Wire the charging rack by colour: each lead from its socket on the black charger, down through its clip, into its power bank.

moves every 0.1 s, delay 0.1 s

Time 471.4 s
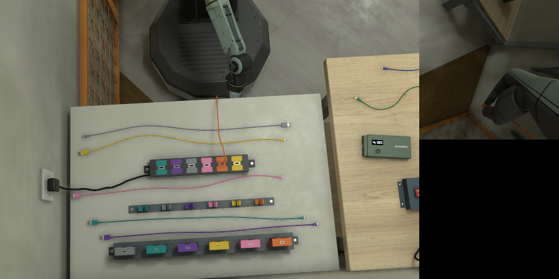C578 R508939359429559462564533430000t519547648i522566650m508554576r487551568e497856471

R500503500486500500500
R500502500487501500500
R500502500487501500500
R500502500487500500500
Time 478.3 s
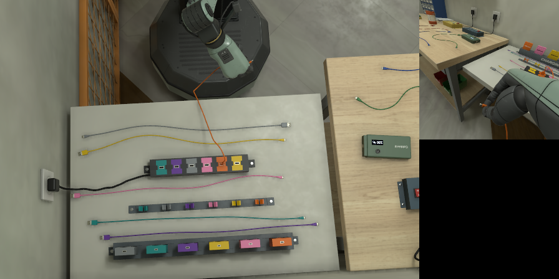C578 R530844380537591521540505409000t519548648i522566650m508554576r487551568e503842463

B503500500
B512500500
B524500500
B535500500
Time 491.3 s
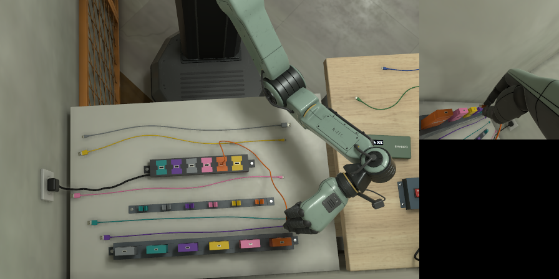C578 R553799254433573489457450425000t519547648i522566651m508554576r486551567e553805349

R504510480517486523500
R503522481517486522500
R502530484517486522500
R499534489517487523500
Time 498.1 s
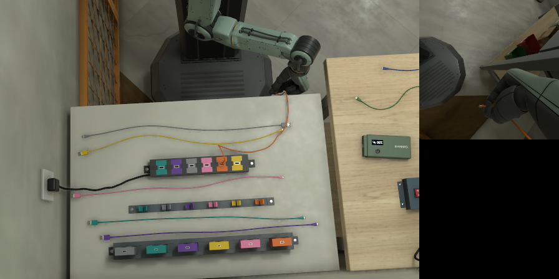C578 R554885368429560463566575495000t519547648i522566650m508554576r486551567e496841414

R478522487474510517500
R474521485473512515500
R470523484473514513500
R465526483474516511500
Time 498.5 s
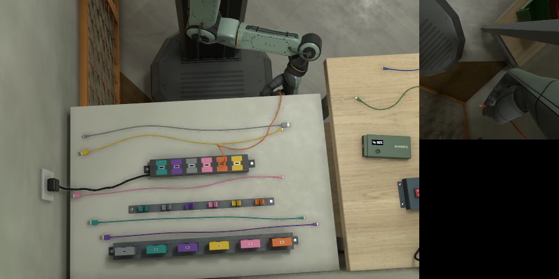C578 R540894362411525462542577452000t519547648i522566650m508554576r486551567e496841412

R460529485475518507500
R457533488476518504500
R455537491477517501500
R455541496478515497500
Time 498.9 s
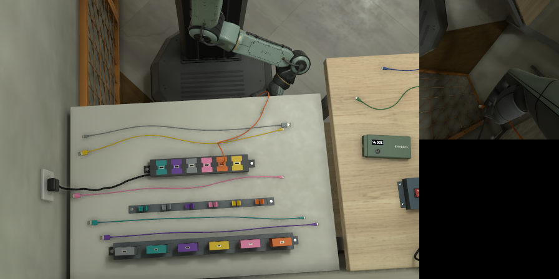C578 R521908358402509482520555419000t519547648i522566650m508554576r486551567e499842412

R460543500479511492500
R469542502480506488500
R478540503481502486500
R487537503483499484500
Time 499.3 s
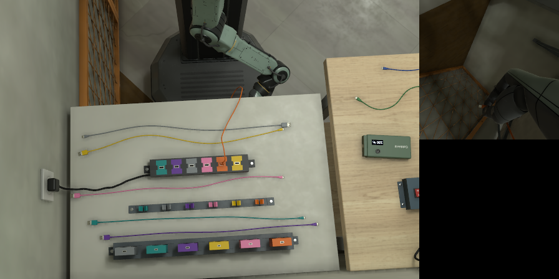C578 R510924359403518486519528406000t519547648i522566650m508554576r486551567e500842412

R495533502485496483500
R500527501488495484500
R502521501492495487500
R502514501495496491500
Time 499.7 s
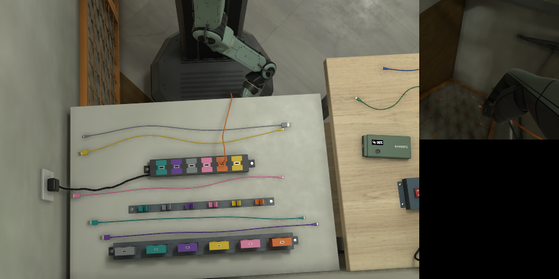C578 R509937359410535474529504404000t519547648i522566650m508554576r486551567e501842411

R501508500497498494500
R501503500499499497500
hold
hold
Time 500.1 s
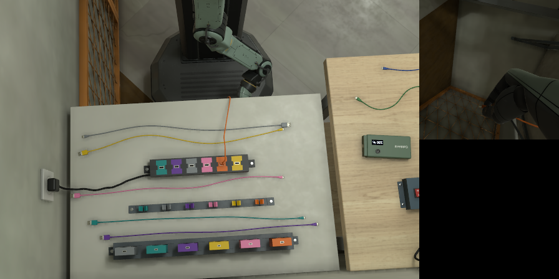C578 R510939359413539471532500405000t519547648i522566650m508554576r486551567e501842411

R502500500
R506500500
R510500500
R513500501
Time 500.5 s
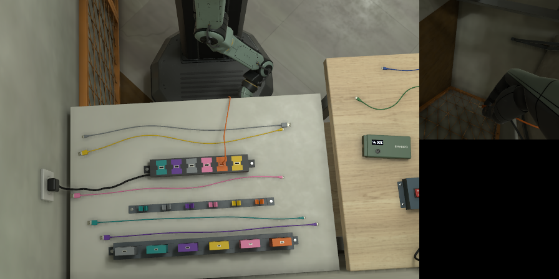C578 R512940359413539471532500405000t519547648i522566650m508554576r486551567e503842411

R515500501
R514500501
R511500501
R507500501
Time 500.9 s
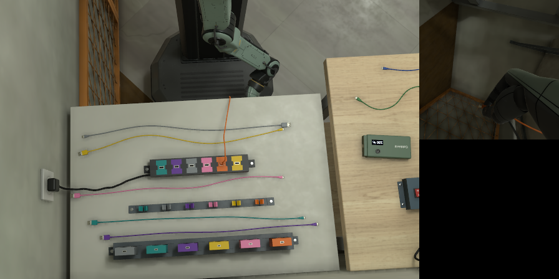C578 R518940359413539471532500405000t519547648i522566650m508554576r486551567e509842410

hold
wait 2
Rt502514495i502485494m500500501r500500501
Rt502502498i501497498m500500502r500498505
Rt501490500i499509499m500500507r500497508
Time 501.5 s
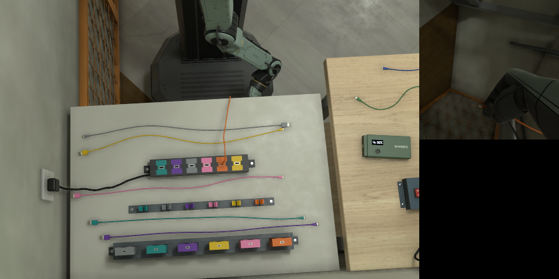C578 R519940359413539471532500405000t519547648i522566650m508554577r486551569e510842410

Rt501486501i499514500m500499508r500499507
Rt500485501i498515500r500499507
Rt500492500i499508500m500500503r500500505
Ri499502500m500500503r500499504
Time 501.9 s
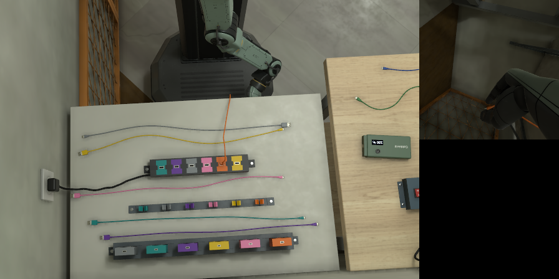C578 R519940359413539471532500405015t519532649i520580650m508553584r487549578e510842410

hold
Rm500500503
hold
Rm500500502
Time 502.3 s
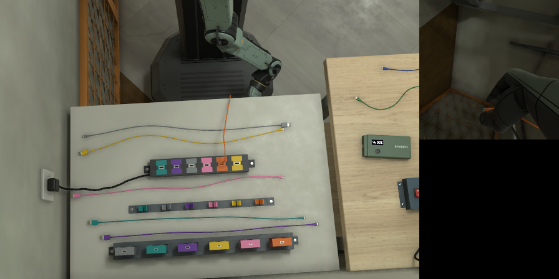C578 R519940359413539471532500405015t520532648i520580650m508553587r486548580e510842410

hold
Rm500499502
hold
hold
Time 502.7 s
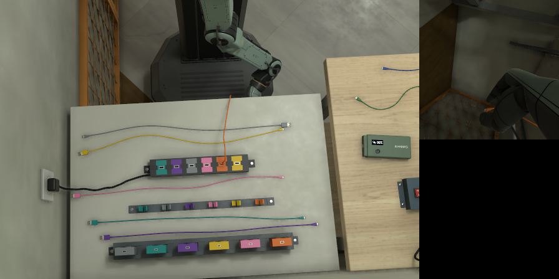C578 R519940359413539471532500405015t520532648i520580650m508552590r486548580e510842410

hold
hold
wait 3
R502499499503502501500
R503498498507505501500
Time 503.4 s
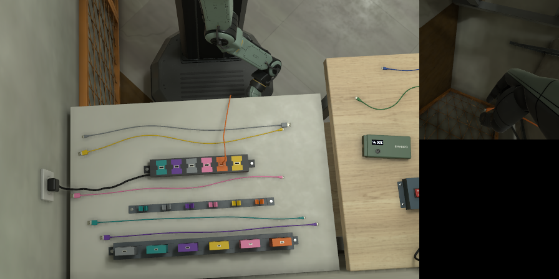C578 R519939359412539474529504404015t520532648i520580650m508552590r486548580e510842410

R505496496512508501500
R506495496515510502500
R507495495517511502500
R506496495518512502500
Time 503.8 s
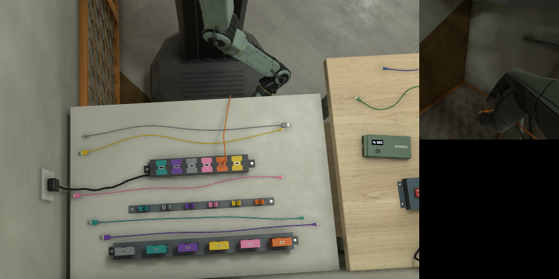C578 R522938358409541499514528405015t520532648i520580650m508552590r486548580e510842409

R503498495518512503500
R500499495517511503500
R497499495516510502500
R495500496515510502500
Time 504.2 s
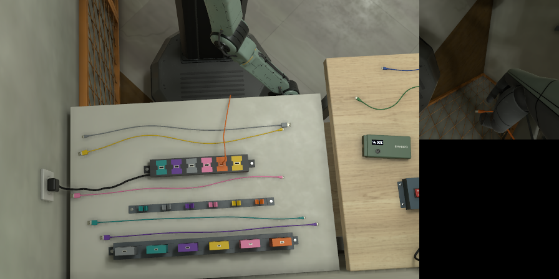C578 R521937357409535522498549413015t520532648i520580650m508552590r486548580e518841403

R494502498511507501500
R495502500505503500500
R495502501502501500500
R496501501
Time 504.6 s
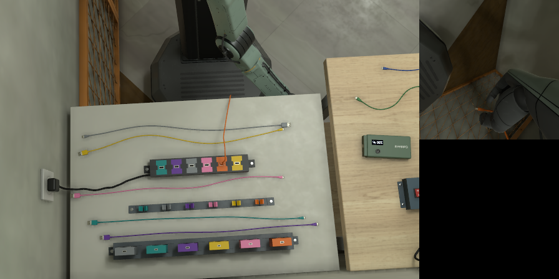C578 R519937357411531532491559420015t520532648i520580650m508552590r486548580e520840399

hold
hold
hold
R499500501t500503500i501497500
R499500503t500504500i501495500
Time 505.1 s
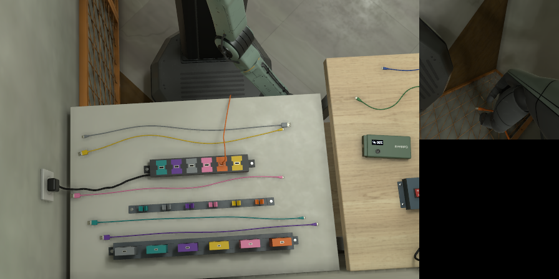C578 R518938358411531532492559420015t520532648i520580650m508552590r486548580e520840399

R500500504
R500501504t500503500i500495500
R500501504t500503500i500496500
R500500503i500495500
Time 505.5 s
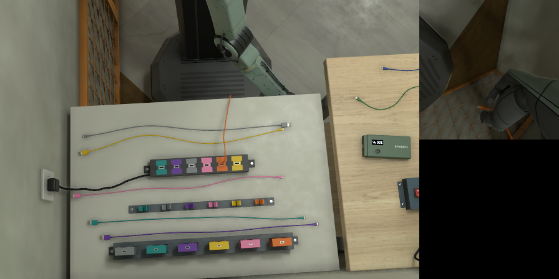C578 R518938359410531532492559419008t520536648i521574650m508552590r486548580e519840400

Rt500503500i501495500
Rt500504500i501495500
Ri501495500
Rt499504500i500495500
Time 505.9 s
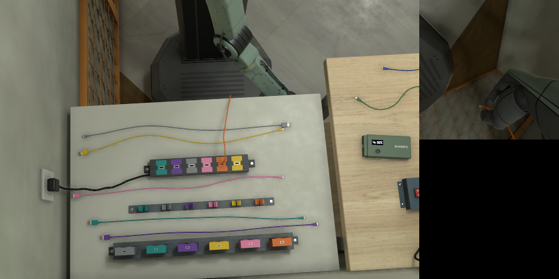C578 R518938360410531532492559419001t520540648i522568650m508552590r486548580e519840400

Rt499504500i500495500
Ri500496500
Rt501500500i500498500
Rt501506498i501493497m500500498r500500499
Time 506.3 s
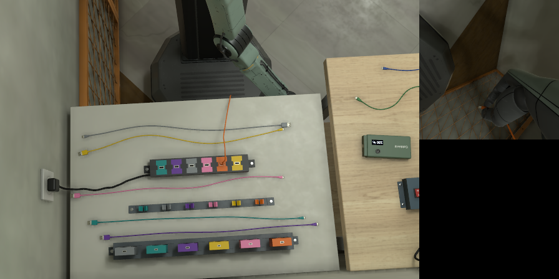C578 R518938360410531532492559419000t519543649i522565651m508552590r486548580e519840400

Rt501512496i502487495m500499496r500500496
Rt502517494i503484493
Ri503485494m500500496r500500496
Ri503484494m500500496r500500497
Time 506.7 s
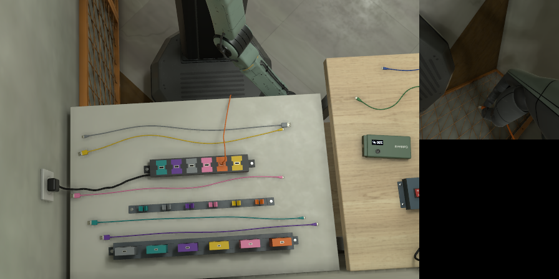C578 R518938360410531532492559419000t520544648i523563650m508551586r487548576e519840400

Rm500500496r500500497
Rm500500496r500500497
R501499500499501500500m500500496r500501497
R504492497496502499500
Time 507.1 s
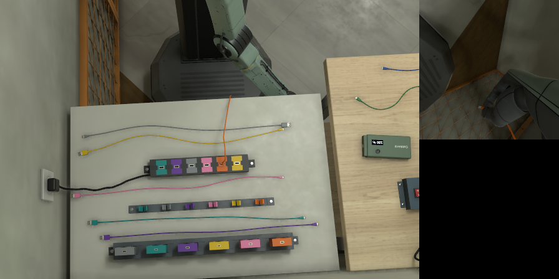C578 R518938360411531532491559419000t520545648i523563650m508552581r487548573e519840400

R508484496492504497500m500500497r500501497
R510478502486507495500
R510474509481508495500m500501498r500501497
R510476516478510493500
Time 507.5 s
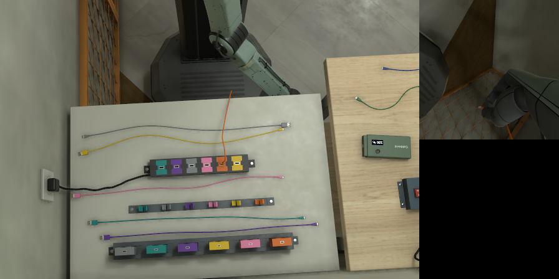C578 R523929360416544532487541410000t520545648i523563650m508552577r486550569e511842406

R509482525475511490500
R509486528475514487500m500502499r500502499
R513487524478517482500
R518487516482520479500
